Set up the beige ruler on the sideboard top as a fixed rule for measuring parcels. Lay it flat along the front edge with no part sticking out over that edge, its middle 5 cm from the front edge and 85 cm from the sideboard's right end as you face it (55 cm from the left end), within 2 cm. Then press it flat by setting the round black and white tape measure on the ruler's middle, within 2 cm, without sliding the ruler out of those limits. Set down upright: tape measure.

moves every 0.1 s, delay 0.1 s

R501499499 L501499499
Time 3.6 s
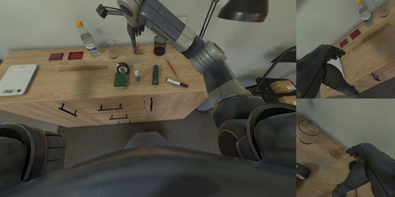C564 R484589370500600500493500600096t515488623i521606624m504606625r487607622l472604602e554572324 L368568303500600500507500400096t515512623i521394624m504394625r487393622l472396602e376574227

Lm500502500
Li498500500m500519499r500511501l500502501
Li496500500m500544485r500542494l502524507
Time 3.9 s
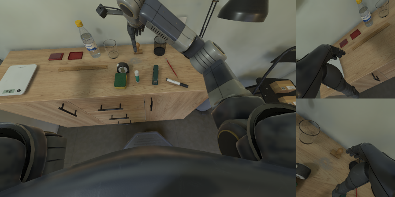C564 R484589370500600500493500600096t515488623i521606624m504606625r487607622l472604602e554572324 L368568303500600500507500400096t515512623i521394624m504398625r488395622l472396602e376574227

Li495500500m502556462r502564467l506554496
Li496500500m502543456r503553447l507562468
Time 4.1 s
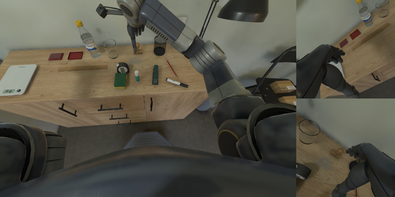C564 R484589370500600500493500600096t515488623i521606624m504606625r487607622l472604602e554572324 L368568303500600500507500400081t515512623i518394624m504437611r488435615l474421609e376574227

Lm502520467r502525452l504540454
Lm501505486l502513464
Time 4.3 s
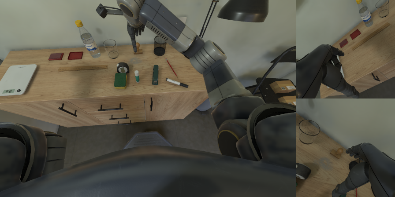C564 R484589370500600500493500600096t515488623i521606624m504606625r487607622l472604602e554572324 L368568303500600500507500400072t515512623i516395624m506456582r490460574l478462578e376574227

Lm500501493r500500493
Lt500499500i500503501m500500495r500500498l501499493
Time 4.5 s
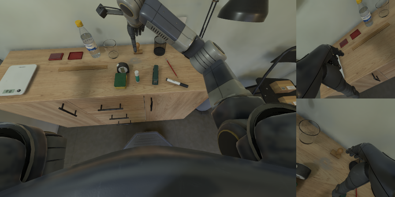C564 R484589370500600500493500600096t515488623i521606624m504606625r487607622l472604602e554572324 L368568303500600500507500400071t515512623i515395624m506457578r490460567l478461564e376574227

L503501502t500491501i500514501
L506503508t500488501i500516499
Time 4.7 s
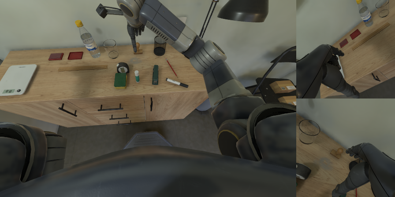C564 R484589370500600500493500600096t515488623i521606624m504606625r487607622l472604602e554572324 L369569304500600500507500400067t515510623i515399625m506457574r490460567l479461560e376574227

L509507517t500486500i500514496
L513511525t500488494i500512485
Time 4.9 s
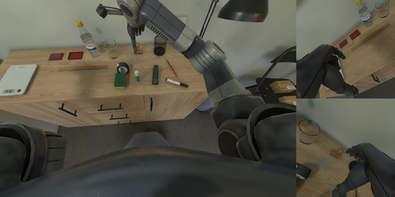C564 R484589370500600500493500600096t515488623i521606624m504606625r487607622l472604602e554572324 L370570307500600500507500400051t515501624i515411623m506457574r490460567l479461559e375575230

L516515532t500487487i501512484
L519517538t500488484i500506489e498504523
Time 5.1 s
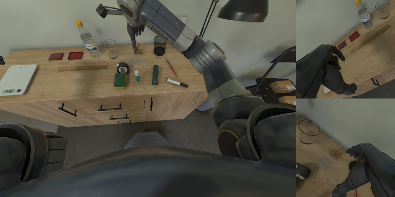C564 R484589370500600500493500600096t515488623i521606624m504606625r487607622l472604602e554572324 L374573314500600500507500400039t515492619i516420612m506457574r490460567l479461559e375576234

L521518541t499495491i500503495
L521518541t500497495i499499500
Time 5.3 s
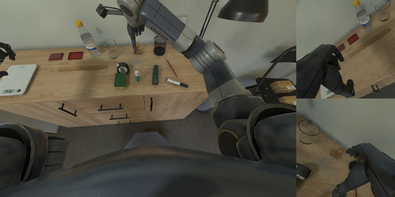C564 R484589370500600500493500600096t515488623i521606624m504606625r487607622l472604602e554572324 L378578323500600499507499400031t515486610i516422609m506457574r490460567l479461559e374577239

L520519541t500495499i501505498m500500499r500500498l500500499
L520519541t501497497i500501499m500500501r500500499l500501500
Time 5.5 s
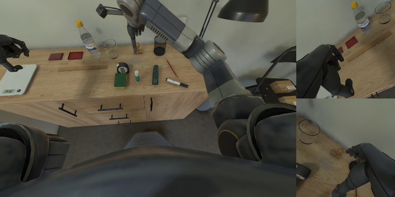C564 R484589370500600500493500600096t515488623i521606624m504606625r487607622l472604602e554572324 L382582333500600499507499400030t515485609i516423608m506457574r490460566l479461559e375578246

L520520541t500494500i501506498m500500499r500500499l500500499e503503529
L520522540t501500498i500498500m500500501r500500501l500500501e505503529
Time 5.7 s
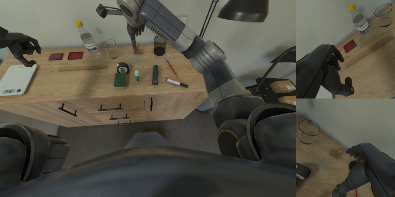C564 R484589370500600500493500600096t515488623i521606624m504606625r487607622l472604602e554572323 L386587342501600499507499400026t516482608i516425607m506457574r490460565l478461559e376578253

L519525537501500501500t500501499e507507527
L518529535e509510524
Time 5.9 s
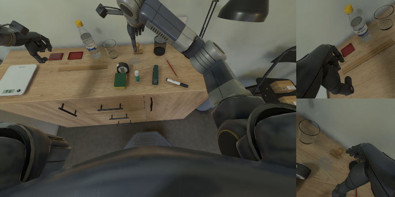C564 R484588370500600500493500600096t515488623i521606624m504606625r487607622l472604602e554572323 L390592350500600499507499400026t516482607i516424607m506457574r490460566l478461559e377580259

L516534531e510513520
L514538527e511515517
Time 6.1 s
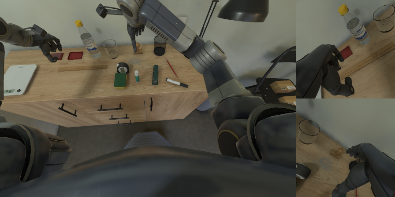C564 R484589370500600500493500600096t515488623i521606624m504606625r487607622l472604602e554572323 L394600358500600500506500400028t516483607i516423607m506457575r490460566l478461560e379582263

L511541523e512518513
L509543519e512519509
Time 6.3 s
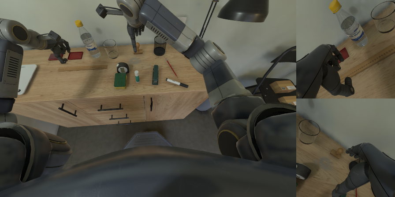C564 R484589370500600500493500600096t515488623i521606624m504606625r487607622l472604602e554572323 L396609363500600499507499400028t516483607i516423607m506457575r490460566l478461560e382586266

L508540515e511518506
L507534511e510515505
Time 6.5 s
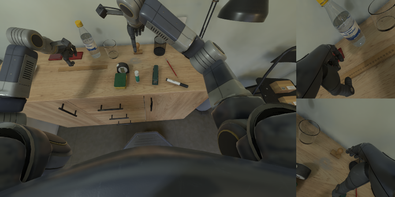C564 R484589370500600500493500600096t515488623i521606624m504606625r487607622l472604602e554572323 L398618367500600500507500400028t516483607i516423607m506457575r490460566l478461560e384590267

L505525507e507511503
L503516504
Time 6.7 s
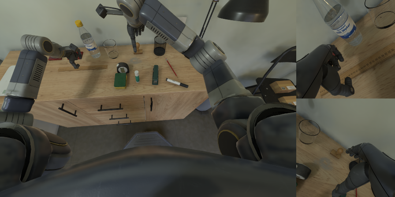C564 R484589370500600500493500600096t515488623i521606624m504606625r487607622l472604602e554572323 L399624369500600500507500400028t516483607i516423607m506457575r490460566l478461560e386592268

L502508501
hold
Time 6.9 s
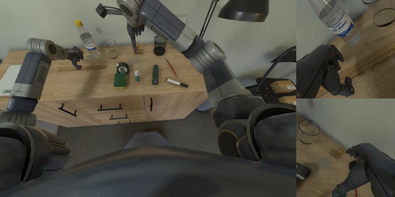C564 R484588370500600500493500600096t515488623i521606624m504606625r487607622l472604602e554572323 L399626369500600500507500400028t516483607i516423607m506457575r490460566l478461560e386593268

hold
hold
hold
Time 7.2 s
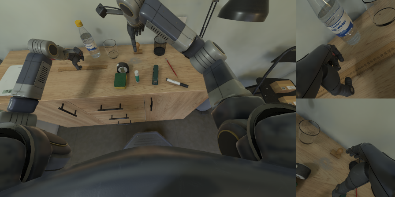C564 R484588370500600500493500600096t515488623i521606624m504606625r487607622l472604602e554572323 L399627369500600500507500400028t516483607i516423607m506457575r490460566l478461560e386593268

hold
L502498499
hold
L501498499
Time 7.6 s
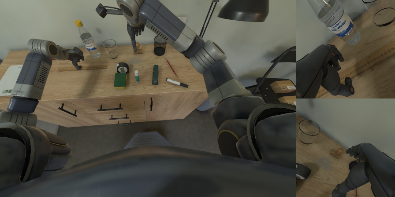C564 R484588370500600500493500600096t515488623i521606624m504606625r487607622l472604602e554572323 L399626369500600500507500400028t516483607i516423607m506457575r490460566l478461560e386593268

hold
hold
L502505499
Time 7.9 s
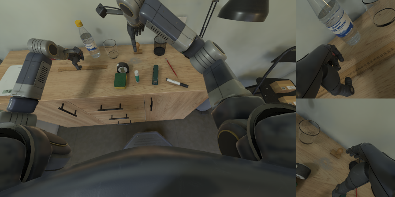C564 R484588370500600500493500600096t515488623i521606624m504606625r487607622l472604602e554572323 L399626369500600500507500400028t516483607i516423607m506457575r490460566l478461560e386593268

L502512500
L502516500
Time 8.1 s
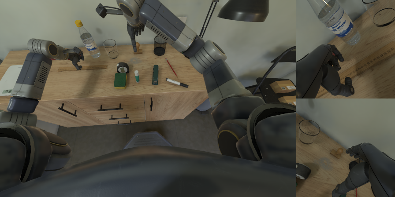C564 R484588370500600500493500600096t515488623i521606624m504606625r487607622l472604602e554572323 L400628369500600500507500400028t516483607i516423607m506457575r490460566l478461560e387594268

L502515500
L502512499
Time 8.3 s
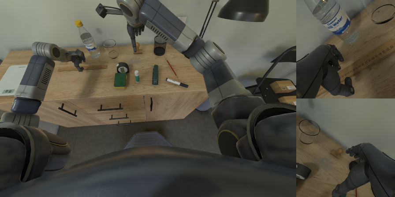C564 R484588370500600500493500600096t515488623i521606624m504606625r487607622l472604602e554572323 L400632369500600500507500400028t516483607i516423607m506457575r490460566l478461560e388596267

L501509499
L500506499
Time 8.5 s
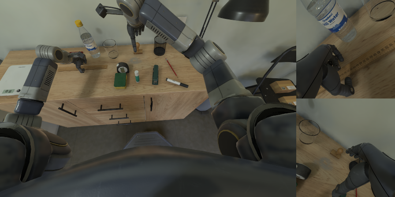C564 R484588370500600500493500600096t515488623i521606624m504606625r487607622l472604602e554572323 L400634369500600500507500400028t516483607i516423607m506457575r490460566l478461560e389597267

L501505499
L501503499
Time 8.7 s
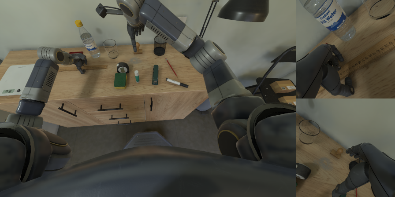C564 R484588370500600500493500600096t515488623i521606624m504606625r487607622l472604602e554572323 L400636369500600500507500400028t516483607i516423607m506457575r490460566l478461560e389598267

hold
hold
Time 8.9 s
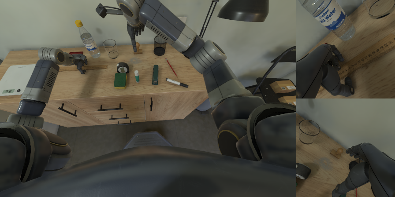C564 R484588370500600500493500600096t515488623i521606624m504606625r487607622l472604602e554572324 L400636370500600500507500400028t516483606i516423607m506457575r490460566l478461560e389598267

Lt501496500i500504501
Lt501495500
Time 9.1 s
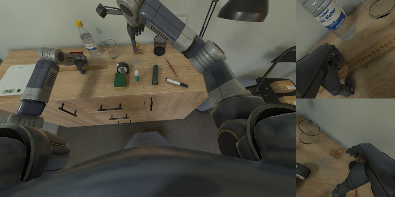C564 R484588370500600500493500600096t515488623i521606624m504606625r487607622l472604602e554572324 L400636370500600500507500400027t516483606i516424607m506457575r490460566l478461560e389598267

Li500505501
Li501505500
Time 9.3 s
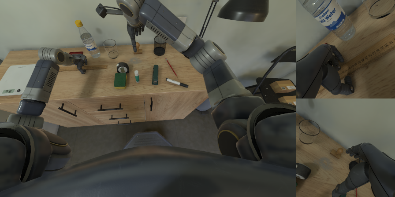C564 R484588370500600500493500600096t515488623i521606624m504606625r487607622l472604602e554572323 L400636370500600500507500400022t517479606i516426607m506457575r490460566l478461560e389598267

Lt500498500
Li500505500
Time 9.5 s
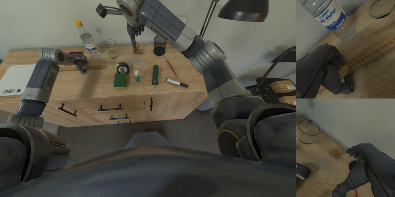C564 R484588370500600500493500600096t515488623i521606624m504606625r487607622l472604602e554572323 L400636370500600500507500400020t517478606i517429607m506457575r490460566l478461560e389598267

Li500504501
Lt500497500i500504501
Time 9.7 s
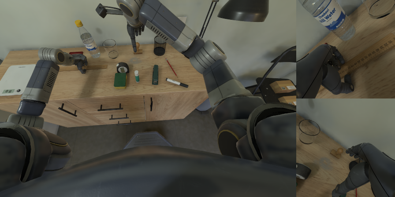C564 R484588370500600500493500600096t515488623i521606624m504606625r487607622l472604602e554572324 L400636370500600500507500400018t517477606i517432607m506457575r490460566l478461560e389598267

Lt500496500i500502501
Lt500499499i500501499m500500499r500500499l501500499
Lt500497499i500503499m500500497r500500497l501500497
hold
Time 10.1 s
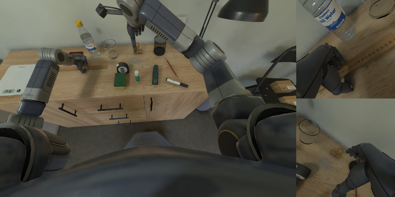C564 R484588370500600500493500600096t515488623i521606624m504606625r487607622l472604602e554572324 L400636370500600500507500400017t517477606i517432607m506457573r490460565l479461559e389598267

Lt501496499i501505499m500500497r500500497
L501498499m500500497r500500497l500500498
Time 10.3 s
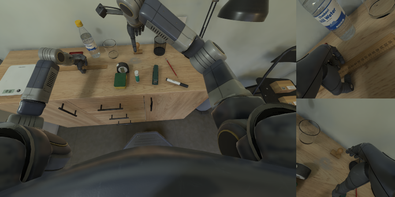C564 R484588370500600500493500600096t515488623i521606624m504606625r487607622l472604602e554572324 L400636370500600500507500400017t517476607i517432607m506457572r490460563l479461557e389598267

L501494499
L501491499t500497499m500500497r500500497l501499498
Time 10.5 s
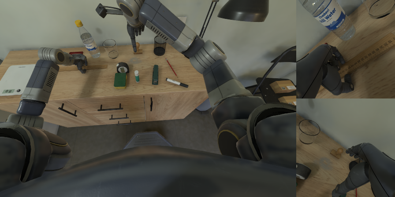C564 R484588370500600500493500600096t515488623i521606624m504606625r487607622l472604602e554572323 L400635369500600500507500400017t517476607i517432608m506456570r490460562l479461556e389597267

L501489499m500500497r500500497l501499498
L501487499e496492503
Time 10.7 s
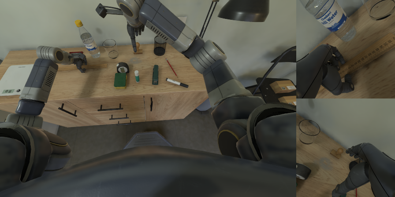C564 R484588370500600500493500600096t515488623i521606624m504606625r487607622l472604602e554572323 L400633369500600500507500400017t517476607i517432608m506456568r490460560l479460555e388597267

L501486499m500500497r500499498l500500498e496491503
L501487499
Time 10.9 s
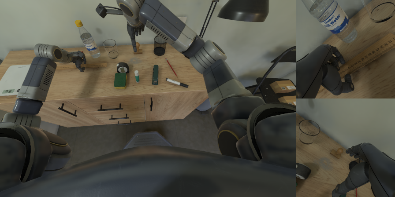C564 R484588370500600500493500600096t515488623i521606624m504606625r487607622l472604602e554572323 L400631369500600500507500400017t517476607i517432608m506456567r490460559l479460554e387595268

L501489499
L501493500
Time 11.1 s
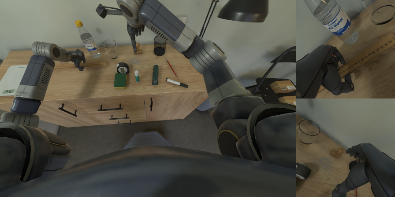C564 R484589370500600500493500600096t515488623i521606624m504606625r487607622l472604602e554572323 L400629369500600500507500400017t517476607i517432608m506456565r490460558l479460553e387594268

Lm500499499r500499499l500499499
L501499499
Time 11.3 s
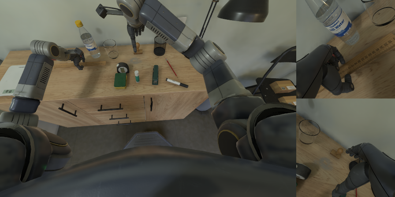C564 R484589370500600500493500600096t515488623i521606624m504606625r487607622l472604602e554572323 L400628369500600500507500400017t517476607i517432608m506456564r490459558l478459552e387594268

hold
L501499498
L502499492
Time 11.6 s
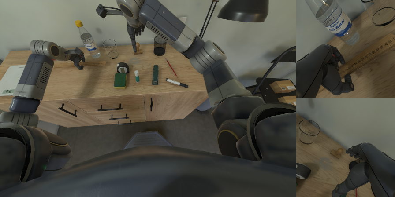C564 R484589370500600500493500600096t515488623i521606624m504606625r487607622l472604602e554572323 L400628369500600500507500400017t517476607i517432608m506455564r490459557l478459552e387594268

L502499485
L502499475
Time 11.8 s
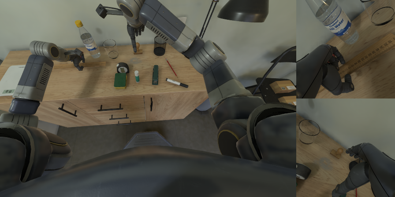C564 R484589370500600500493500600096t515488623i521606624m504606625r487607622l472604602e554572323 L400628366500600500507500400017t517476607i517432608m506455564r490459557l478459552e387595265

L503498466e498509473
L504498458e499511466
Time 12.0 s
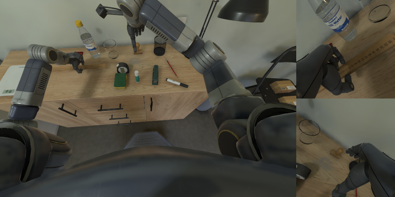C564 R484589370500600500493500600096t515488623i521606624m504606625r487607622l472604602e554572323 L401628359500600500507500400017t517476607i517432608m506455564r490459557l478459552e386598259

L504498453e502513462
L505499452e505513460
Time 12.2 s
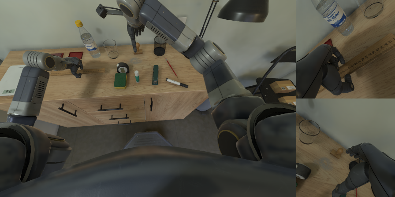C564 R484589370500600500493500600096t515488623i521606624m504606625r487607622l472604602e554572323 L401627349500600501507501400017t517476607i517432608m506455564r490459557l478459552e387601250

L505499453e508512460
L504501457
